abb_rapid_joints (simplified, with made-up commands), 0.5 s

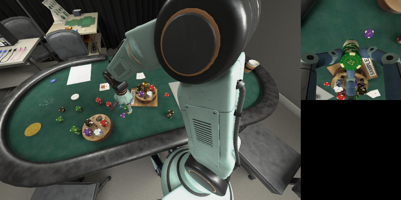R joints -23 14 112 -5 45 18, 383 171 944, -1 0 -100, 99 15 -1, 33, tips 0 -24 145, 22 12 145, -21 12 145. Torso joints 241. Base. Camera 39 179 1477, 51 -25 -83, -44 -90 0
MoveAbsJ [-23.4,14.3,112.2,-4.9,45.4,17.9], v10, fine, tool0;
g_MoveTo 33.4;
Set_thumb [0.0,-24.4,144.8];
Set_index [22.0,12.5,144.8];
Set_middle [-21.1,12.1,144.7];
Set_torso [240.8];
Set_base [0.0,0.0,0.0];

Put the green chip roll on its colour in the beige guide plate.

MoveAbsJ [-33.9,25.9,92.9,-5.9,53.9,33.6], v300, fine, tool0;
g_MoveTo 18.5;
Set_thumb [0.0,2.9,129.7];
Set_index [-11.8,-9.3,119.8];
Set_middle [11.2,-8.4,120.7];
Set_base [0.1,-0.1,0.0];
